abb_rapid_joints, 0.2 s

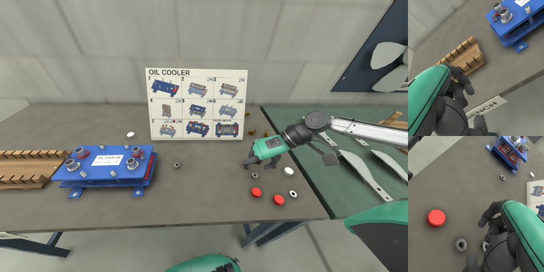R joints 62 97 -69 124 120 -54 -65, 348 -287 893, 1 0 -100, 22 98 1, 28, tips 16 20 107, 15 82 115, 6 44 74, -10 40 66, -21 39 60. L joints 69 136 -74 130 117 -38 -22, 299 465 978, 1 -1 -100, -99 16 -1, 20, tips 16 -22 107, 17 -71 108, 6 -43 74, -10 -40 66, -21 -39 60. Torso joints 240. Base. Head -15 36. Camera 140 -23 1297, 70 -21 -68, -26 -97 3
T_ROB_R: MoveAbsJ [61.7,97.5,-69.4,123.8,119.8,-54.0,-65.4], vmax, fine, tool0;
T_ROB_R: g_MoveTo 28.0;
T_ROB_R: Set_thumb [16.3,19.7,106.7];
T_ROB_R: Set_index [15.2,81.6,114.6];
T_ROB_R: Set_middle [6.1,43.7,74.4];
T_ROB_R: Set_ring [-9.8,40.0,66.2];
T_ROB_R: Set_little [-21.2,39.3,59.9];
T_ROB_L: MoveAbsJ [69.1,136.0,-73.8,130.3,117.3,-38.3,-22.4], vmax, fine, tool0;
T_ROB_L: g_MoveTo 20.5;
T_ROB_L: Set_thumb [16.3,-21.7,106.5];
T_ROB_L: Set_index [16.7,-71.4,107.6];
T_ROB_L: Set_middle [6.5,-43.1,74.0];
T_ROB_L: Set_ring [-9.9,-40.2,66.1];
T_ROB_L: Set_little [-21.3,-39.2,59.6];
Set_torso [240.2];
Set_base [0.0,0.0,0.0];
Set_head [-15.1,36.0];

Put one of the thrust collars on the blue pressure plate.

T_ROB_R: MoveAbsJ [61.2,97.5,-69.9,123.5,119.6,-53.5,-66.2], vmax, fine, tool0;
T_ROB_R: g_MoveTo 22.7;
T_ROB_R: Set_thumb [16.4,21.4,106.2];
T_ROB_R: Set_index [16.2,74.6,110.6];
T_ROB_R: Set_middle [6.1,43.8,74.4];
T_ROB_R: Set_ring [-9.9,40.0,66.2];
T_ROB_R: Set_little [-20.9,39.4,60.0];
T_ROB_L: MoveAbsJ [69.2,136.0,-73.8,130.3,117.3,-38.3,-22.4], vmax, fine, tool0;
T_ROB_L: g_MoveTo 21.2;
T_ROB_L: Set_thumb [16.3,-20.5,106.5];
T_ROB_L: Set_index [16.1,-72.3,107.7];
T_ROB_L: Set_middle [6.4,-43.0,74.1];
T_ROB_L: Set_ring [-9.9,-40.3,66.6];
T_ROB_L: Set_little [-21.1,-39.5,59.9];
Set_base [0.0,0.1,0.0];
